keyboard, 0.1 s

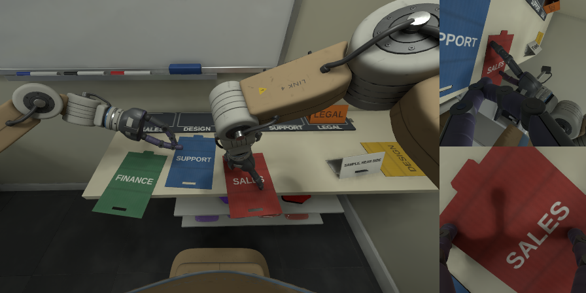R 77 463 278, 19 97 18, 69 0 -72, 126, tips 0 -74 146, 0 74 146. L -121 345 326, 91 41 1, 38 -86 35, 0, tips 0 -26 136, 0 -34 156. Base. Head 0 50. Camera 1238, 0 77 64, 100 0 0

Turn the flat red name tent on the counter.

R> r1 e1 x1 L> index 0 2 -1
